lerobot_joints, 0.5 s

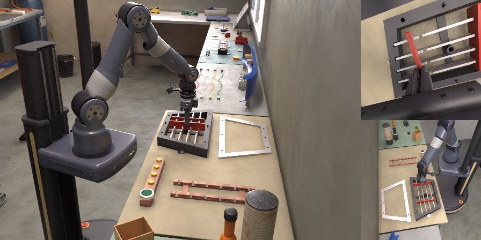R joints -55 36 95 0 49 39, 304 349 885, 1 0 -100, -28 96 0, 5. Torso joints 486. Camera 864 -978 1579, -37 82 -43, 91 42 2
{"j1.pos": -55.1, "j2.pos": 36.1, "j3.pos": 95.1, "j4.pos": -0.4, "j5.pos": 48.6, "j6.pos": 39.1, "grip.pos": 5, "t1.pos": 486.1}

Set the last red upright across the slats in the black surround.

{"j1.pos": -57.9, "j2.pos": 37.6, "j3.pos": 94.6, "j4.pos": -0.2, "j5.pos": 47.7, "j6.pos": 41.4, "grip.pos": 0, "t1.pos": 486.1}
